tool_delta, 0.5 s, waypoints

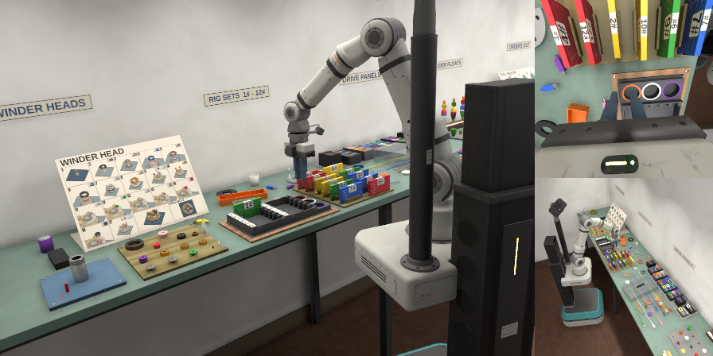R 80 422 1412, -1 100 -1, 56 0 -83, 21. Base. Camera 509, -2 28 96, 100 8 0

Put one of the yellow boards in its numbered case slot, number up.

R614495502500501499500
